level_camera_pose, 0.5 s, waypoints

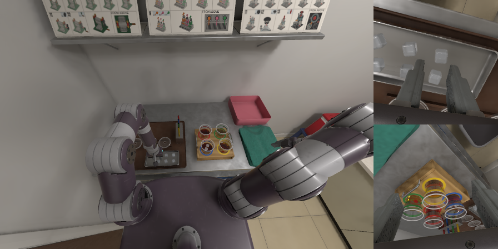R 457 619 264, -32 93 17, -49 -1 -87, 94. L -201 838 321, 0 100 1, -99 0 -10, 32. Base. Camera 927, 0 81 59, 100 0 0
R614655316468593517451499413094 L450710330500600501401500490032 B500500500

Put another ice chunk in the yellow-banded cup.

R615655316 L448710330499600501401499488032
